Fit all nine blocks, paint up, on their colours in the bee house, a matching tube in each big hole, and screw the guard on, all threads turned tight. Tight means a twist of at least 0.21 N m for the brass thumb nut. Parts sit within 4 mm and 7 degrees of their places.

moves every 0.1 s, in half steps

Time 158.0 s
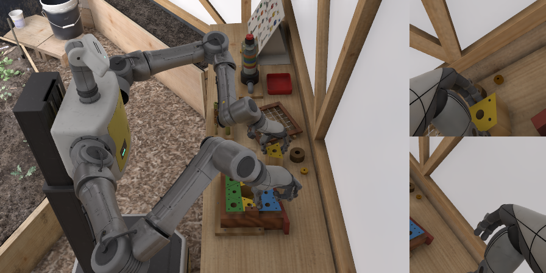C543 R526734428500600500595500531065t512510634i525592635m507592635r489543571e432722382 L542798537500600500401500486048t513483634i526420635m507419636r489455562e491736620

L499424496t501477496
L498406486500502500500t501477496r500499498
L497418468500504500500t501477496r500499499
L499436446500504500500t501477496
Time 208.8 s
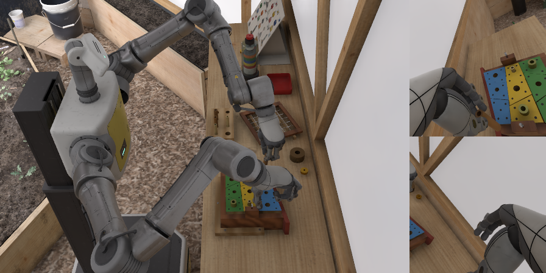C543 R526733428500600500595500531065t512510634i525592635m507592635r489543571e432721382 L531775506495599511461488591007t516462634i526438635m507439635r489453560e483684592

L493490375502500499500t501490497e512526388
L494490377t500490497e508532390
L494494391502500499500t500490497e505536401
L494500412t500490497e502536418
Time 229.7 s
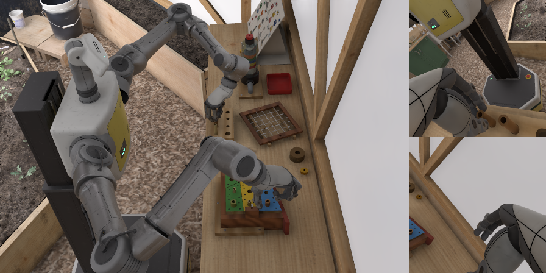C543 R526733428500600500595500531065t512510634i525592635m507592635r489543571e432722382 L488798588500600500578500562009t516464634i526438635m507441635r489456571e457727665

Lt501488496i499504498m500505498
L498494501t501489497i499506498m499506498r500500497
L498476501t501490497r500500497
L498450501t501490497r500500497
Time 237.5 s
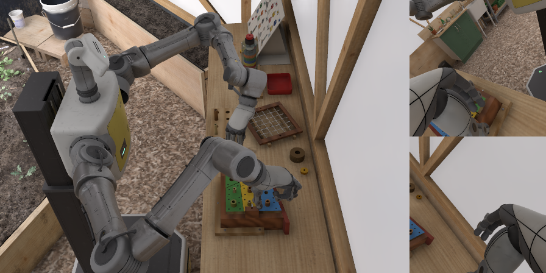C543 R526733428500600501595500531065t512510634i525592635m507592635r489543571e432722382 L505779532500600497551502586028t515471634i526428636m507427635r489456571e485720632

L467508630502492501500e432498605
L467512630502492501500e425500601
L467516630502492501500e420498592
L468518628502492501500e416500584
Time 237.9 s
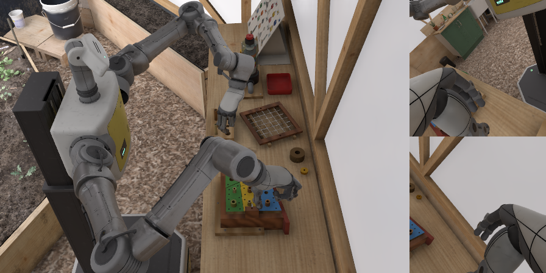C543 R526733428500600501595500531065t512510634i525592635m507592635r489543571e432722382 L499781558500600498546501589028t515471634i526428636m507427635r489456571e468719654

L468522628502492501500e410498578
L470524627502492501500e406494571
L470524621502492501500
L470524613502492501500
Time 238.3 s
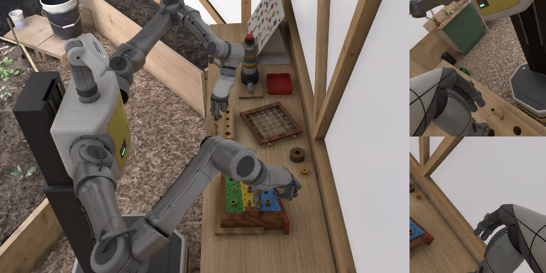C543 R526733428500600500595500531065t512510634i525592635m507592635r489543571e432722382 L492786584501600499540501592028t515471634i526428636m507427635r489456571e448718669

L475522595502494501500
L482516570
L491508540502498499500
L495502518
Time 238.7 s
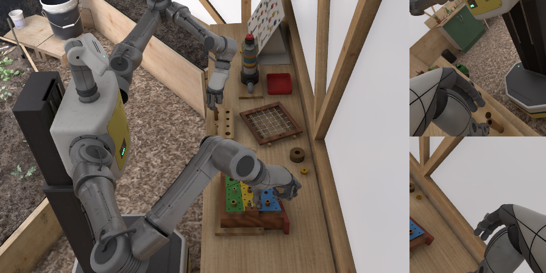C543 R526733429500600500595500531065t512510634i525592635m507592635r489543571e432722382 L489789598500600499537501593028t515471634i526428636m507427635r489456571e436717674

L497500505
hold
hold
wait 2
L499500498
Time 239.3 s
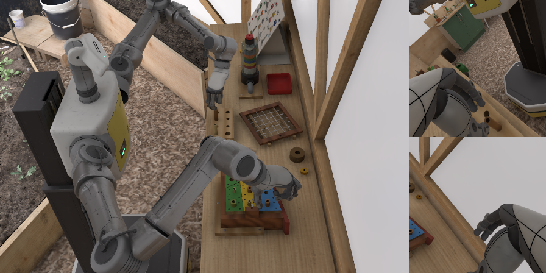C543 R526733429500600500595500531065t512510634i525592635m507592635r489543571e432722382 L489789600500600500537500593028t515471634i526428636m507427635r489456571e436717675

hold
hold
hold
L498518499
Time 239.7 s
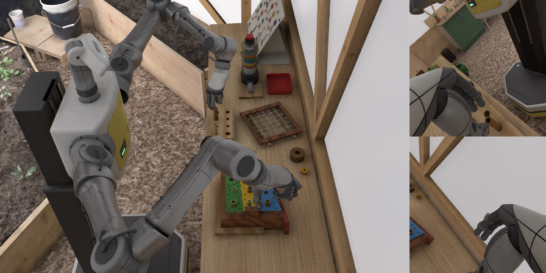C543 R526733428500600500595500531065t512510634i525592635m507592635r489543571e432722382 L489790599500600500537500593028t515471634i526428636m507427635r489456571e436717674

L499536498
L499542498
L500534500500500500500
L498520501
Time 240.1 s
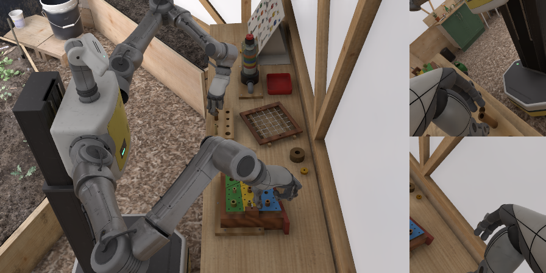C543 R526733428500600500595500531065t512510634i525592635m507592635r489543571e432722382 L489797599500600500537500593028t515471634i526428636m507427635r489456571e438720674

hold
hold
hold
Lt500498500i500504500m500502500
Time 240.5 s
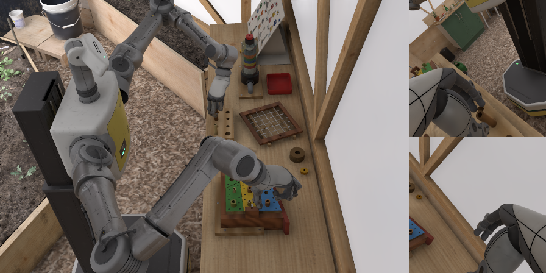C543 R526733428500600500595500531065t512510634i525592635m507592635r489543571e432722382 L489798599500600500537500593027t515471634i526428636m507428635r489456571e439721674

Lt501494500i500507500m500505500
Lm500505500
Lt501495500i500507499m500505500
Lt501495500i500507499m500505500
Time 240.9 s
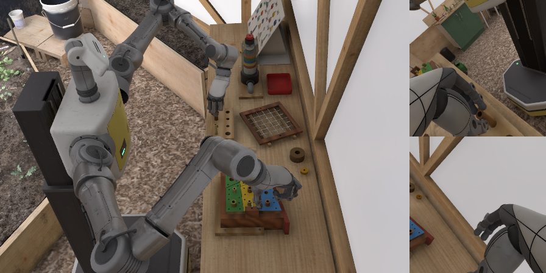C543 R526733428500600500595500531065t512510634i525592635m507592635r489543571e432722382 L489798599500600500537500593014t516465634i526436635m507434635r489456571e439721674

Lt501496500i500506500m500505500
Lt500500499i499501500m500505500
Lt500501500i499499500m500505500
Lm500505500
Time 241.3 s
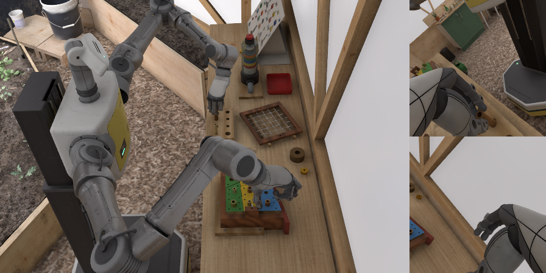C543 R526733428500600500595500531065t512510634i525592635m507592635r489543571e432722382 L489798599500600500537500593011t516466634i526437636m507439636r489456571e439721674

Lt500498499i500503499m500500499
Lt501492498i499505499m500501499r500500499
Lt501493498m500500499r500500497
L498496501i499503499
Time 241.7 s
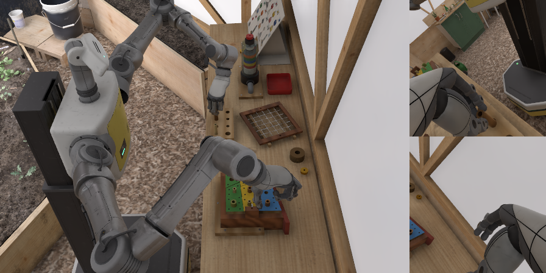C543 R526733428500600500595500531065t512510634i525592635m507592635r489543571e432722382 L489798599500600500537500593009t516464634i525438636m507440635r489456569e439721674

L498478501i499504498m500502499r500500497
L499460496t500493498i499505498r500500497e501482496
L505460482t500492498r500500497
L516468462t500492498r500500497
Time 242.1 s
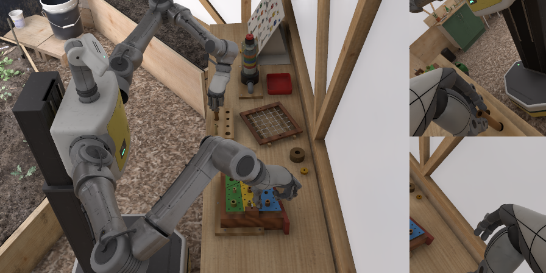C543 R525733429500600500595500531065t512510634i525592635m507592635r489543571e432722382 L490792597500600500537500593008t516463634i526438636m507441635r489456565e439718674

L529476434502500499500t500493498r500499497
L539478412504500499500t500493498i499506498m500502499r500499497
L545478396504500499500e594508444
L544476385503500497500t500492498r500499498e597502433
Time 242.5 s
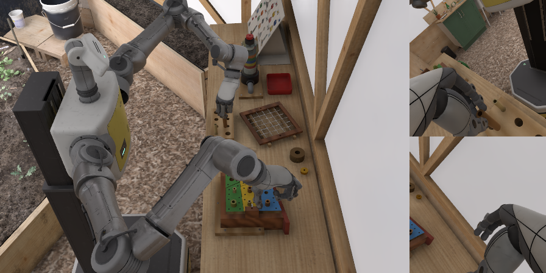C543 R526733429500600500595500531065t512510634i525592635m507592635r489543571e432722382 L499787578500600503537497593008t516463634i526438636m507441634r489455562e454720666

L536476379505500496500t500491498i499507498m500503499e595500425
L528474380t500490497i499508498r500499499e589498418
L521474377503500497500t500490497r500499499e583494412
L515476377503500495500t500490497e575492408
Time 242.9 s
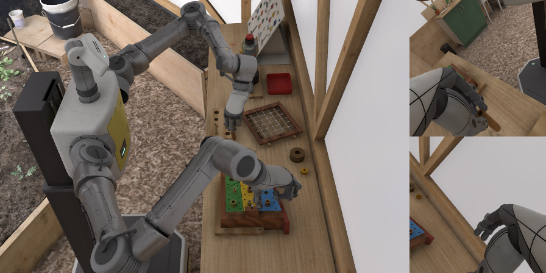C543 R526733428500600500595500531065t512510634i525592635m507592635r489543571e432721382 L505782553502600507537493593007t516463634i527438636m507441634r489454561e472719649

L506476376503498495500t500490497e568488404
L497476374503498497500t500490497e561486399
L489474374503500497500t500490497e554486397
L481476376503500497500t500490497e546482393
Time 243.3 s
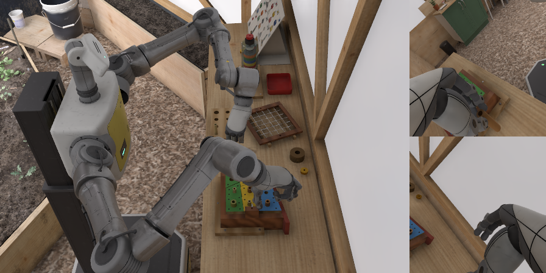C543 R526733428500600500595500531065t512510634i525592635m507592635r489543571e432722382 L505777526503599511537489592007t516463634i527438636m507441634r489454560e485715628

L475476382503500497500t501490497e536476394
L473480391t501490497e529484398
L475486412501500498500t501490497i498508497e521490413
L481496435e513494436
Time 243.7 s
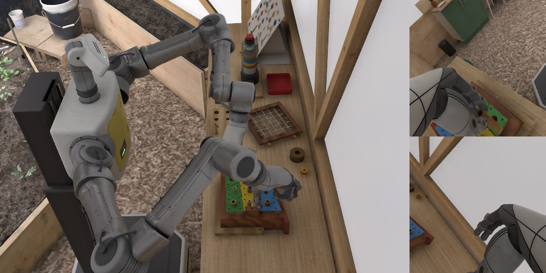C543 R526733428500600500595500531065t512510634i525592635m507592635r489543571e432722382 L500774505504599514537486592007t516463634i527438636m507441634r489454560e492711607

L489514462
L493526483t501491497i498507497
L498520499t500494498i498506498m500501500
L497506503t500494498
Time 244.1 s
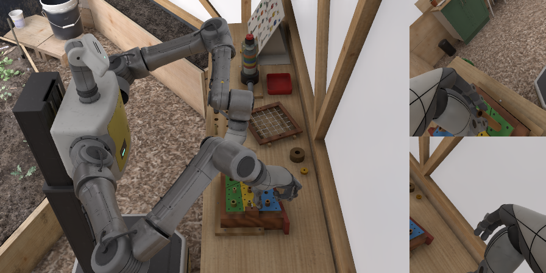C543 R526733428500600500595500531065t512510634i525592635m507592635r489543571e432722382 L500778501504599513536486592007t516463634i526438636m507441635r489454560e493712602

Lt500493498
L496498501t501493498
hold
L503504503495500504500
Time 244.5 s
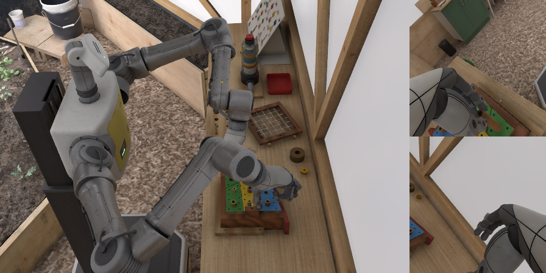C543 R526733428500600500595500531065t512510634i525592635m507592635r489543571e432722382 L499778501504599513536487592007t516463634i526438636m507441635r489454560e493712602

L506508507490500507500
L504508505491500507500
L499506502
L496506499
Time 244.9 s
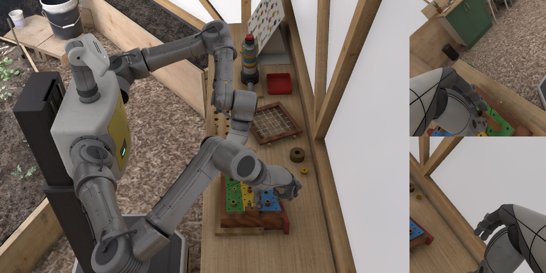C543 R526733428500600500595500531065t512510634i525592635m507592635r489543571e432722382 L500780501501600508537492593007t516463634i526438636m507441635r489454560e494716604

L496508501
hold
hold
hold
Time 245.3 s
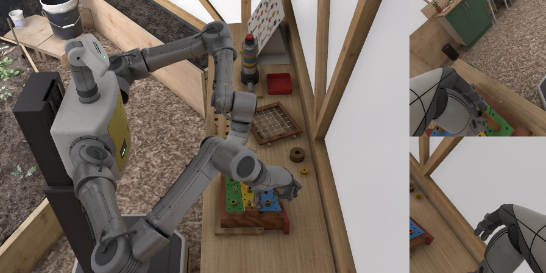C543 R526733428500600500595500531065t512510634i525592635m507592635r489543571e432722382 L500781501501600508537492593007t516463634i526438636m507441635r489454560e494717604

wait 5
L497498503
hold
hold
L499498502
L500500506494500502500t501495499m500500499r500500501
L501504512487498504500t501496499i499506498m500499500r500501502
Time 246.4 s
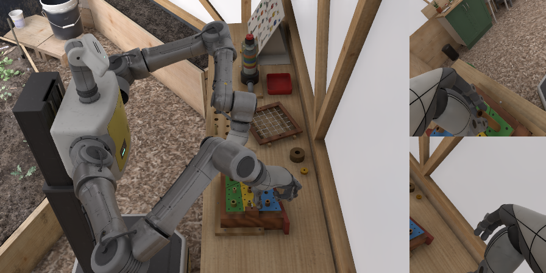C543 R526733428500600500595500531065t512510634i525592635m507592635r489543571e432722382 L500781501500600507537493593007t516463634i526438636m507441635r489454560e494718605

L503512518483498507500t501497499i499505498
L505522517483500507500r500501502
L503530512487500506500r500501502
L499540504i499503499r500501502
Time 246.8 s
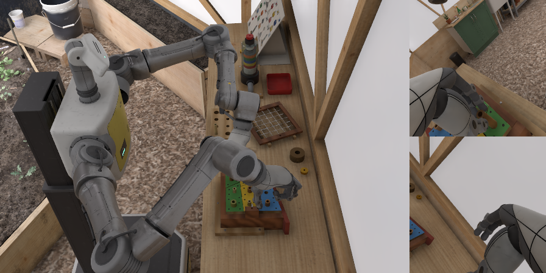C543 R526733428500600500595500531065t512510634i525592635m507592635r489543571e432722382 L501786504496600496536505593009t516465634i526439635m507441635r489455563e493726612

L499542502498500501500r500500502e502524499
L497538503
L497524503
L497512503
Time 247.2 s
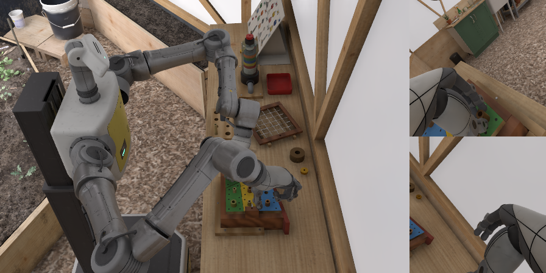C543 R526733428500600500595500531065t512510634i525592635m507592635r489543571e432722382 L501793504495600495536506593009t516464634i526438636m507440635r489455565e493730612

hold
hold
hold
Lt500498500i499502500
L499500502t500499500i500500501
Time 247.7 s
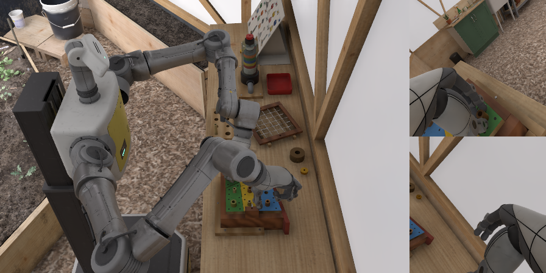C543 R526733428500600500595500531065t512510634i525592635m507592635r489543571e432722382 L501794504496600495536506593009t516464634i526438636m507440635r489455565e493730612

Lt500501500i500499500m500499500
hold
L497482503t500502500i500499499m500498500
L496466507m500498500
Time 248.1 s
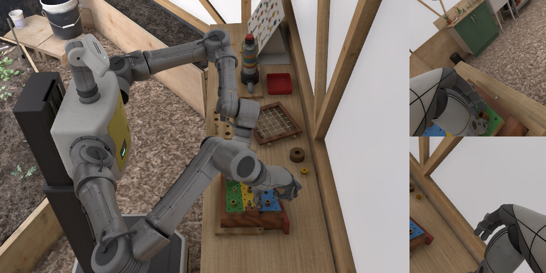C543 R526733428500600500595500531065t512510634i525592635m507592635r489543571e432722382 L501792504496600495536506593012t516466634i526437636m507438635r489455565e493730613

L495468524500498500500t499505500i500495500m500494500
L490482545502496499500t499506500i500491500m500490500r500501503
L484492575502492499500t499504500i500493500r500501504e474484570
L481498601502490499500t500501500r500501505e463482588
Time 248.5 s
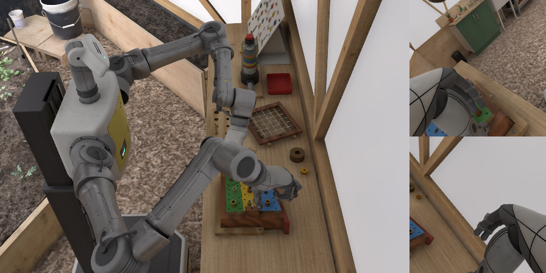C543 R526733428500600501595500531065t512510634i525592635m507592635r489543571e432722382 L499789515496600496532505595026t515471634i526429636m507429635r489456568e490726621

L478500619501488498500e449484604
L476500626504488499500e438488609
L475500630504488499500r500500501e427486608
L475500630504488499500e418488605
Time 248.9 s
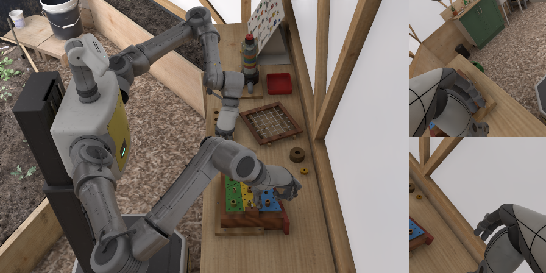C543 R526733428500600501595500531065t512510634i525592635m507592635r489543571e432722382 L494789541499600497524503597026t515471634i526428636m507428635r489456571e477722644

L475502630504488499500e411488596
L476502627504488499500e404484588
L476500621504488499500e403482576
L479500608504488501500e411482561
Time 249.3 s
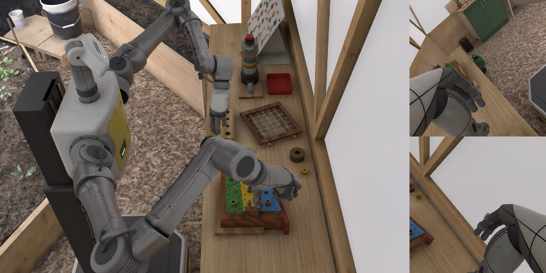C543 R526733428500600500595500531065t512510634i525592635m507592635r489543571e432722382 L489789567500600499515501599026t515471634i526428636m507428635r489456571e456719664

L484500582504492501500
L489500555502494501500
L496500528
hold
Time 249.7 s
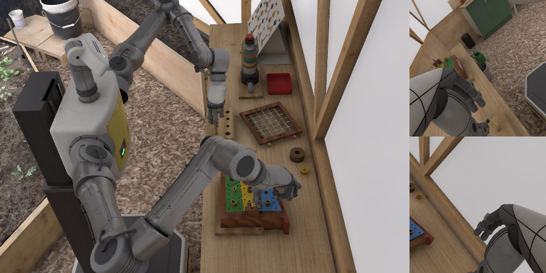C543 R526733428500600500595500531065t512510634i525592635m507592635r489543571e432722382 L488789577500600499511501599026t515471634i526428636m507428635r489456571e445717670

hold
hold
L496498501
hold
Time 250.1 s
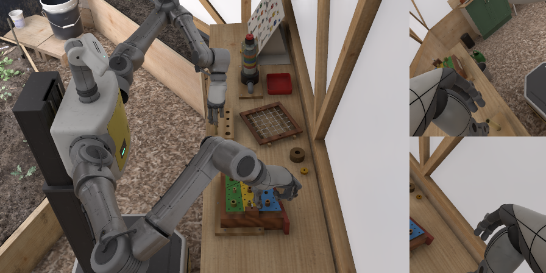C543 R526733428500600500595500531065t512510634i525592635m507592635r489543571e432722382 L488789577500600500511500599026t515471634i526428636m507428635r489456571e445717670

L498510501t500498500i499502500
L500528500t500496499i499503499m500502499r500500498
L502540499t500499500i500501500m499500500r500501500
L501540502m500501501r500500501
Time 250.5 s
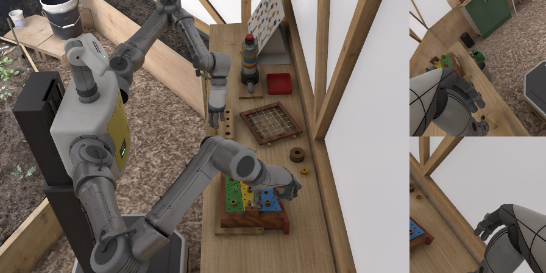C543 R526733428500600500595500531065t512510634i525592635m507592635r489543571e432722382 L488795577499600500511500599023t515469634i525430635m507429635r489457571e446719670

L498528501m500500501r500500501
L496512501
hold
hold
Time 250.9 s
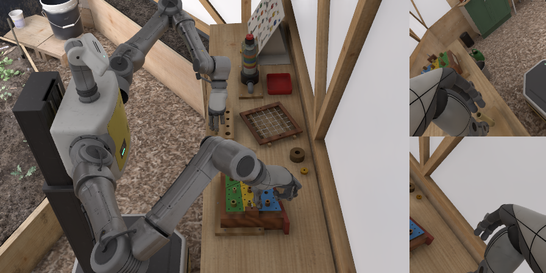C543 R526733428500600500595500531065t512510634i525592635m507592635r489543571e432722382 L488798577500600500511500599024t515469634i526430636m507429636r489457571e447721670

hold
Lt500497500i500505500m500504500
Lt501496500i500506500m500505500
Lt501496501i500506500m500505500
Lt501496501i500507500m500506500
